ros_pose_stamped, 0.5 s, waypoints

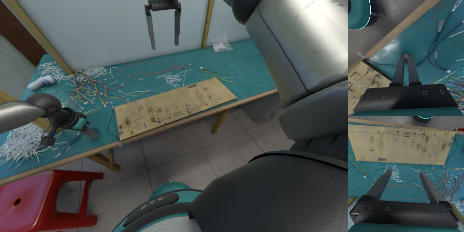R 532 -170 1035, 0 0 -100, 0 100 0, 80. L 428 223 755, 8 -4 -100, 51 86 0, 9. Camera 78 -27 1229, 55 -21 -81, -37 -93 0
right_pose: {position: {x: 0.5324, y: -0.1699, z: 1.0354}, orientation: {x: 0.000, y: 1.000, z: 0.000, w: 0.000}}
right_gripper: {position: 0.0800}
left_pose: {position: {x: 0.4279, y: 0.2232, z: 0.7546}, orientation: {x: 0.266, y: 0.963, z: -0.011, w: 0.043}}
left_gripper: {position: 0.0089}

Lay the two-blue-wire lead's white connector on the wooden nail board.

right_pose: {position: {x: 0.5325, y: -0.1700, z: 1.0354}, orientation: {x: 0.000, y: 1.000, z: 0.000, w: 0.000}}
left_pose: {position: {x: 0.4133, y: 0.1942, z: 0.9429}, orientation: {x: 0.260, y: 0.964, z: -0.015, w: 0.056}}
left_gripper: {position: 0.0000}
